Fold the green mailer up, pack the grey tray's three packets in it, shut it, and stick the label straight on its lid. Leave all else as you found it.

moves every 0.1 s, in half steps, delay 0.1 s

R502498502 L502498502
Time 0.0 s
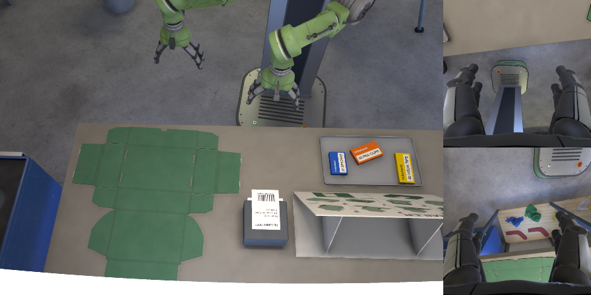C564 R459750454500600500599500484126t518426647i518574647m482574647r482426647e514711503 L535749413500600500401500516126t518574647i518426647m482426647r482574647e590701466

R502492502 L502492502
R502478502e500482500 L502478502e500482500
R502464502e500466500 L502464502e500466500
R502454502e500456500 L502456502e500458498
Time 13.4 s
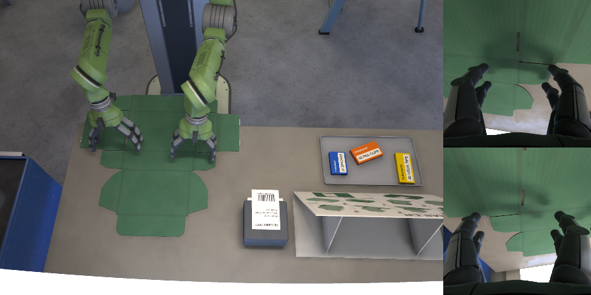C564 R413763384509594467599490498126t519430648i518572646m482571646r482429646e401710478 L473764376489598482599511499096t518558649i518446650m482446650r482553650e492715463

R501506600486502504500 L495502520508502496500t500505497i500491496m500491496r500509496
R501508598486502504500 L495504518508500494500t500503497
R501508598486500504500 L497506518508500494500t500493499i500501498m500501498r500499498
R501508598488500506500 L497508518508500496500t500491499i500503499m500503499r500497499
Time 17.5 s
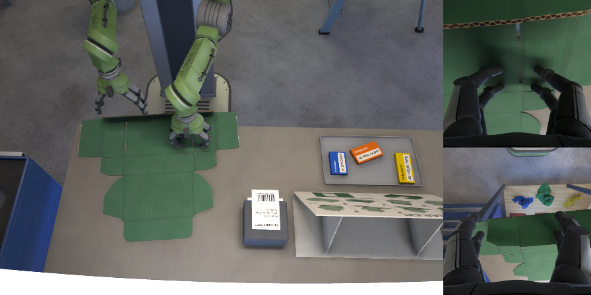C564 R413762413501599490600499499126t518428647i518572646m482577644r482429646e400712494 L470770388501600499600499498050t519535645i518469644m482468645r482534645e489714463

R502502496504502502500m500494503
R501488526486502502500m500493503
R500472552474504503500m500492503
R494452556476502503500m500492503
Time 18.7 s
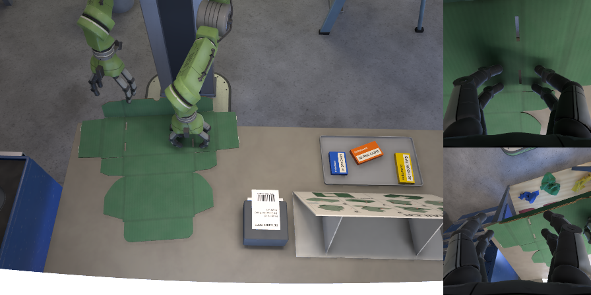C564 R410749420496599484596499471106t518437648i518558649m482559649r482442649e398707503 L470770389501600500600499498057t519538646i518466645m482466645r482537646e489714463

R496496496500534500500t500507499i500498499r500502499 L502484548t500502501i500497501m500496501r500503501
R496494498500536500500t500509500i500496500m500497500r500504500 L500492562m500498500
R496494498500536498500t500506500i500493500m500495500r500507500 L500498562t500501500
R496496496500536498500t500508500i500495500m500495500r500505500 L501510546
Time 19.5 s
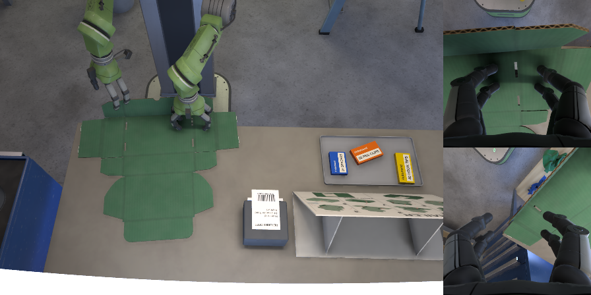C564 R407747417490599490567500425083t518452647i518551647m482551647r482449647e399702497 L470770404500600499600500498066t519541646i518460646m482460646r482542647e492717477

R496498490502532500500t500505500i500495500m500495500r500505500
R498500492502520500500t500504500i500495500m500495500r500505500 Lm500498501
R500500496500508500500t500499500i500492500m500493500r500508500
Rt500511498i500475496m500475496r500525496 Lm500497501r500497501
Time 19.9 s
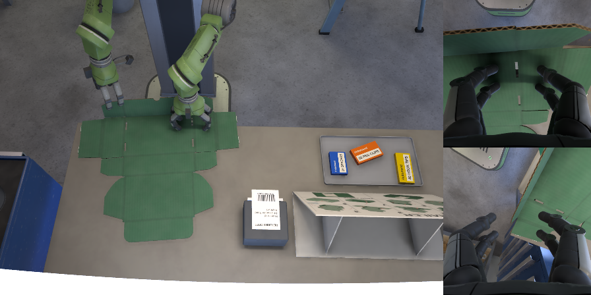C564 R406747416488599493549500413070t518458647i518544647m482544647r482456647e400700494 L470770404500600499600500498065t519541646i518460646m482461646r482542646e492718477

Rt500503500i500496500m500496500r500504500 Li500498502
Rt500500501i500505500m500505500r500495500
Rt500495501
R502502494 Li500498502m500496501r500496501
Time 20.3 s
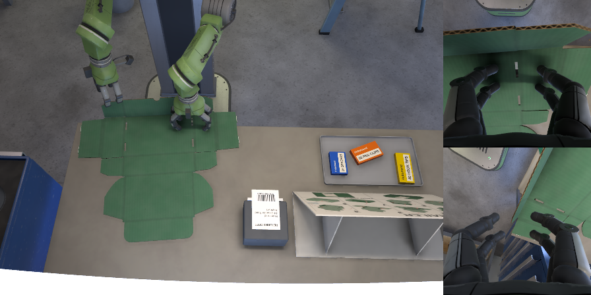C564 R406747416488599493548500412056t518462647i518534646m482534646r482466646e400700494 L470770404500600499600500498065t519541646i518460646m482460646r482542646e492718477

R502502492 Lt499500501r500496502
Lt499501501m500496502
Li500497503r500496502
R500502496 Li500497502
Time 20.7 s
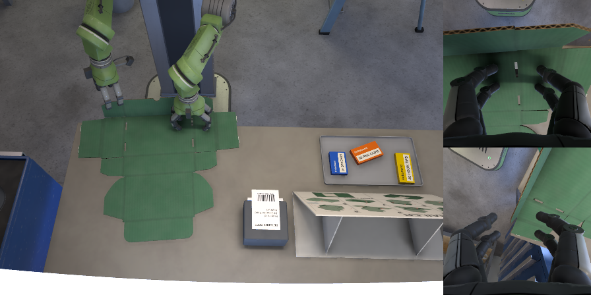C564 R406747416488599493548500412065t518459647i518540646m482540646r482460646e400700493 L470770404500600499600500498065t518540647i518460646m482460647r482542647e492718477

Lr500496501
R498506492500498500500 Lm500495501
R485520478498488502500
R475538467496482506500 Lt501500499m500495500
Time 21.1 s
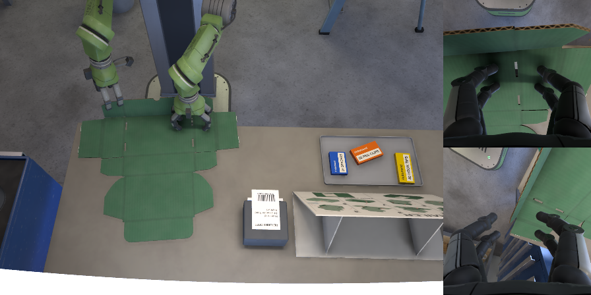C564 R406748415488599492550500413065t518459647i518540646m482540646r482460646e400700493 L470770404500600499600500498066t518541647i518460647m482460647r482541647e492718477

R481560473496486508500
R493572482494494508500
R499570484e500534500 Lm500495500r500496500e500504502
R501556476498500500500
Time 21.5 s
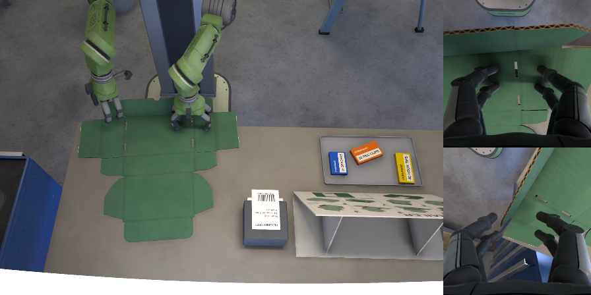C564 R402761410483598489557500418065t518459647i518540646m482541646r482460646e400706492 L470770404500600499600500498066t519541646i518459647m482459647r482541647e492718477

R499522458502500496500
R498492442506498494500
R508478438506494492500 Li500497501m500497500r500495501
R524476441506492492500
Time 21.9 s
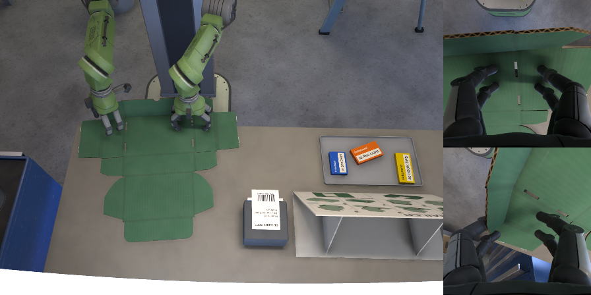C564 R402764401486599491558500418066t518459647i518540646m482541646r482460646e401709484 L470770404499600499600501498066t519541646i518459647m482458647r482541646e492717477

R538476451506490492500
R551478462508488490500t500501500
R561484478508486490500 Li500496502
R566490492506488492500 Lm500498500
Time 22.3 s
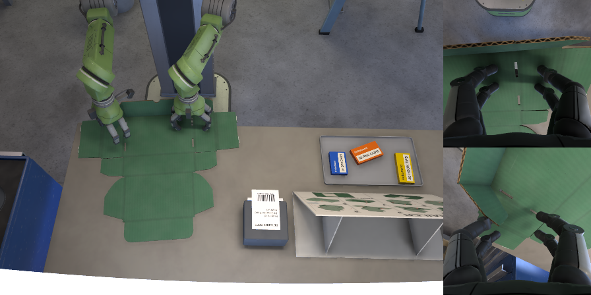C564 R412759391494600495564500423066t518458647i518540646m482541646r482460646e403704471 L470770404500600499600500498066t519541646i518459646m482458646r482541646e492717477

R564500506506490492500t500502499
R561510518508492492500
R555520528506492494500
R547528534502490498500t500502500
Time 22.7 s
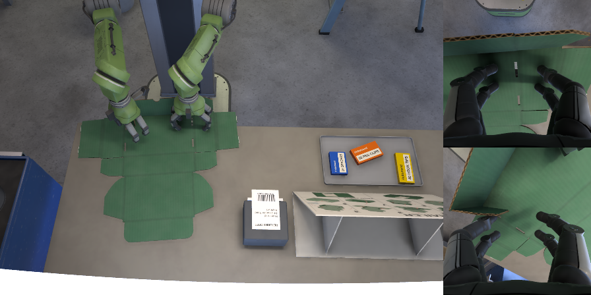C564 R426759394499600499570500428065t518459646i518540646m482541646r482460646e406702468 L470770404500600499600500498066t519541646i518459646m482458646r482541646e492717477

R535534543500488498500 Lm500499501
R523534543500488498500 Lr500494501
R511522526502492500500
R500502504502496500500t500498501 Li500496502
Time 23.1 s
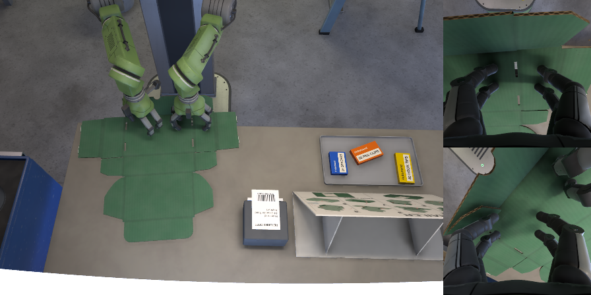C564 R433765403500600499576499435063t518462646i518540646m482541646r482460646e407705475 L470770404500600499600500498066t519541646i518459646m482458647r482541646e492717477

R493474482502490498500 Lm500500501
R489442468500482500500t501498501
R489418474500478500500 Lr500494501
R489414484500476500500t500499500 Lm500501500
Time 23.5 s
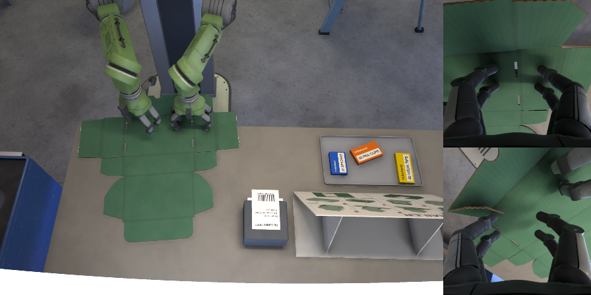C564 R431757399500600500582500443065t519460647i518540646m482541646r482460646e407703473 L470770404499600499600501498066t519541646i518459647m482458647r482541646e492717477

R479444479498472496500
R469476467494468492500 L502526504
R465492463492468490500e486516486 L500518504e500504504
R463494461492468490500 L500512504500500496500
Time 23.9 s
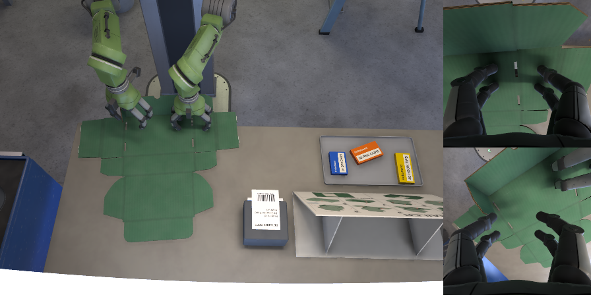C564 R426746395505600497592494462066t518459647i518540646m482541646r482460646e406699470 L470770404500600499600500498066t519541646i518459647m482458647r482541647e492717477

R463494461494466490500 L500510506494500498500m500502500
R463496459494468490500 L500510508486500498500
R458504453496468488500 L500510508482500499500m500501500
R454510447498468486500t500497500i500504501m500504501r500496501 L500510508480500499500r500497500
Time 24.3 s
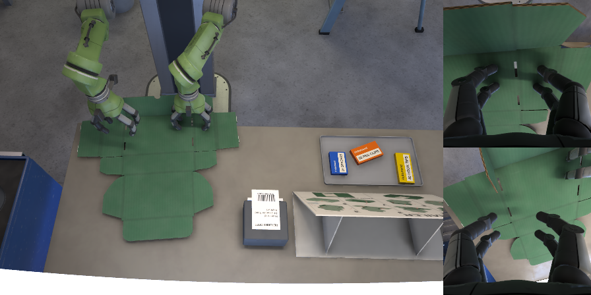C564 R418746385514599494598485486066t518459647i518540646m482541646r482460646e403701465 L470769404500600492600500498067t519541646i518459647m482459647r482538647e493718481

R454518439499470484500 L500510508482500499500r500498500
R452522434501470482500i500503500m500503500r500497500 L500510506484500499500r500499500
R450524434501470482500t500497500i500504500m500503500r500496500 L500510504490500498500r500501500
R454520441499474484500 Li500497500
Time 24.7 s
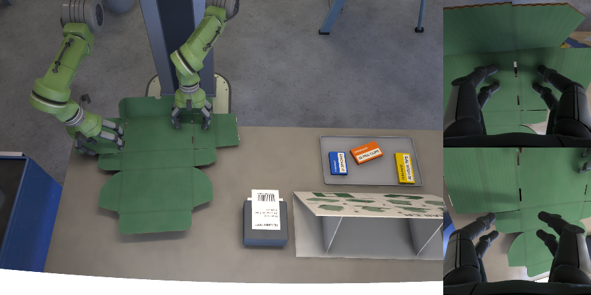C564 R408750372528596501596472509072t518456647i518544647m482544647r482456647e397698450 L471769405500598480600500498067t519541646i518459647m482459647r482537647e495721489

R473512465498484492500i500502500m500502500r500498500 L500510502r500502500
R492502490498496498500
Lr500502499
hold
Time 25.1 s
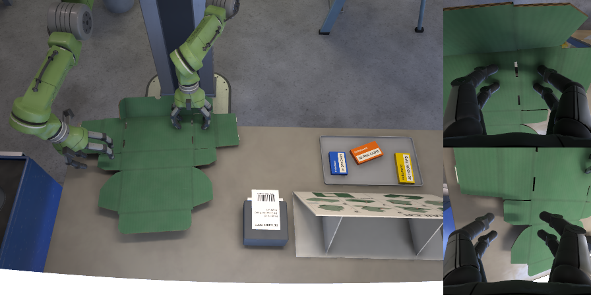C564 R403752365533594503592467519076t518454647i518546647m482546647r482454647e392693440 L470770405500598479600500498066t519541646i518459647m482459647r482539647e496721490

Lr500503500
Lr500501500
R502502504
hold
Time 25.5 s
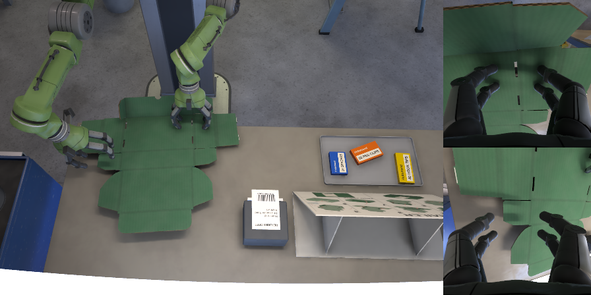C564 R403752366533594503593467519076t518454647i518546647m482546647r482454647e392694440 L470770405499598479600500498066t519541646i518459647m482459647r482540646e496721490

hold
R500502502 Li500496500r500501500
R500524500500498498500m500499500
R500550498502498496500
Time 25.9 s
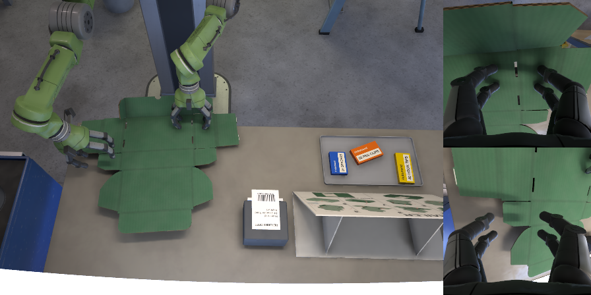C564 R404753366533594503592467519076t518454647i518546647m482546647r482454647e392694441 L470770405499598479600500498066t519541646i518459646m482459647r482540646e496721490

R502560498502498494500 Lm500500499
R504556498500498494500
R516536499500498496500 Li500496501
R530514503
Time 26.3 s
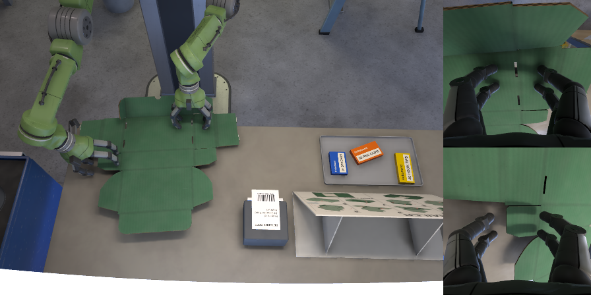C564 R404765365537593505591463520076t518454647i518546647m482545647r482454647e391696438 L470770405500598479600500498067t519541646i518459646m482459646r482541646e496721490

R538502505 L502508500508500498500m500500501
R538500505 L502508500516500497500
R524498503 L502508498518500497500r500501501
R510498500500502500500i500498500m500498500r500502500 L500508498520498497500
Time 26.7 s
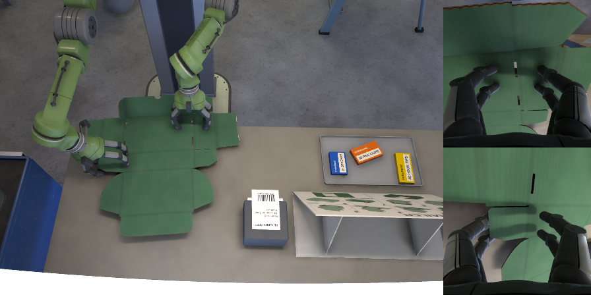C564 R412766366537593505591463520078t518452647i518546647m482545647r482454647e394697439 L470770405500599486600500498067t519541646i518458646m482459646r482541646e494720487

R512488492498508502500t500504500i500495500m500495500r500505500 L500510498520498497500i500497501
R519476483498514506500t500514499i500482498m500482498r500518498 L502512500518500497500
R523470481t500524497i500469494m500469494r500531494 L502518502i500497502m500499500r500499500
R525470483500504502500t500525496i500468492m500468492r500532492 L502526504504500498500
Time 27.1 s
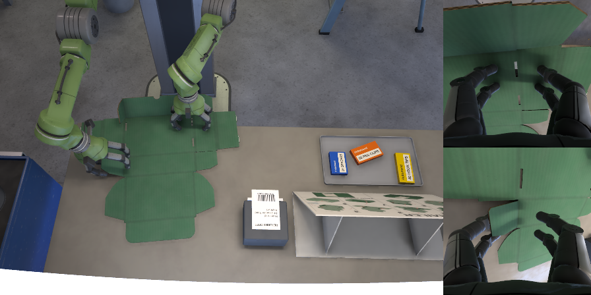C564 R415762363535594502593465515060t518460647i518536646m482535646r482464646e396697439 L470770404500600499600500498066t519541646i518459646m482460646r482542647e492718479

R528476491t500521494i500471490m500471490r500531490 L502528504
R532482497t500495502i500513504m500514504r500487504 Lm500498501
R538490499t500488504r500479507 Lr500498501
R542496501t500489505i500518507m500519507r500482507 Li500496502r500497501
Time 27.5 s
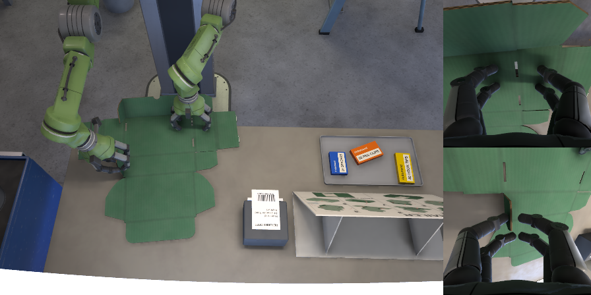C564 R421757362534594502593466514025t518475645i518516642m482516643r482484643e399694437 L470770404500600499600500498066t519541646i518460646m482461646r482542646e492718477

R548508502t500495502i500507502m500507502r500494502 Lm500497501
R548518502t500499500i500498500m500498500r500502500
R542528503t500508498i500491498m500491498r500509498 Lr500496501
R532536501 Lm500496501
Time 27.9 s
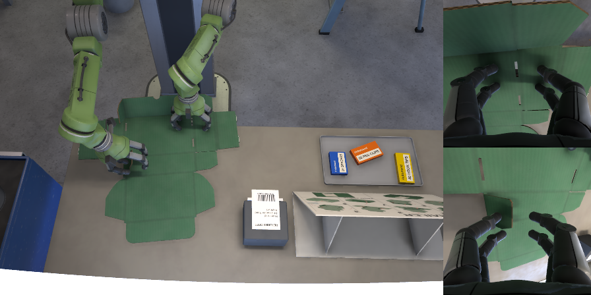C564 R431760362534594502593466514046t518466647i518527646m482528646r482472647e403694437 L470770404499600499600501498066t519541646i518459646m482460647r482542646e492718477

R524540499t500509498i500492498m500492498r500508498 Lr500496501
R514538500t500508499i500493499m500493499r500508499 Li500496502
R508524500t500508499i500492499m500492499r500508499 Lr500496501
Rt500507499i500492498m500492498r500508498 Lm500496500r500495501
